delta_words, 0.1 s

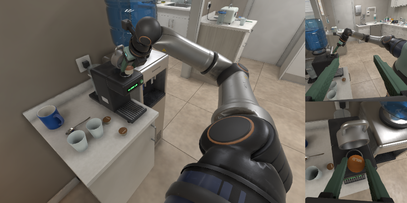R -97 281 525, -38 75 55, 82 0 57, 39. L -311 78 52, 74 16 65, 66 -1 -75, 80. Camera 1371, 0 66 75, 100 0 0

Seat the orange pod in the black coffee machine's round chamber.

R left 4 up 15 away 3 close 3 L right 0
